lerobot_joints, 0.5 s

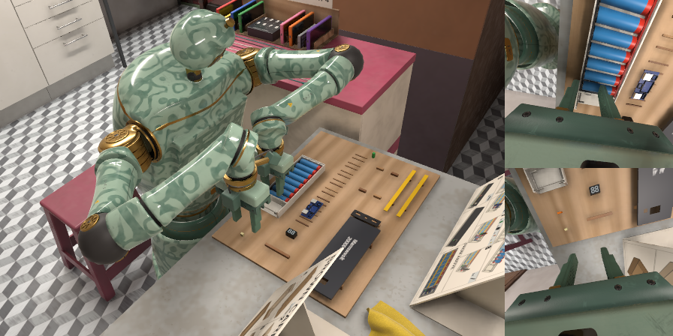R joints 120 48 -76 117 157 -134 -147, 467 -199 139, -1 0 -100, 100 -2 -1, 44. L joints 124 12 -95 118 132 -98 43, 392 -6 43, 0 0 -100, 100 -2 0, 36. Torso joints 153. Base. Camera 916 -653 851, -51 55 -66, 78 62 -8
{"right_j1.pos": 119.6, "right_j2.pos": 47.6, "right_j3.pos": -76.2, "right_j4.pos": 116.6, "right_j5.pos": 157.4, "right_j6.pos": -134.2, "right_j7.pos": -146.5, "right_grip.pos": 40, "left_j1.pos": 123.6, "left_j2.pos": 11.8, "left_j3.pos": -95.1, "left_j4.pos": 117.6, "left_j5.pos": 132.5, "left_j6.pos": -98.1, "left_j7.pos": 43.1, "left_grip.pos": 33, "t1.pos": 152.6, "forward.pos": 0.0, "left.pos": 0.0, "turn_left.pos": 0.0}

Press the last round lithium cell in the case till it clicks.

{"right_j1.pos": 119.6, "right_j2.pos": 47.6, "right_j3.pos": -76.2, "right_j4.pos": 116.6, "right_j5.pos": 157.4, "right_j6.pos": -134.3, "right_j7.pos": -146.5, "right_grip.pos": 40, "left_j1.pos": 125.3, "left_j2.pos": 11.9, "left_j3.pos": -94.4, "left_j4.pos": 117.5, "left_j5.pos": 134.2, "left_j6.pos": -98.7, "left_j7.pos": 43.1, "left_grip.pos": 33, "t1.pos": 152.7, "forward.pos": 0.1, "left.pos": 0.1, "turn_left.pos": 0.0}
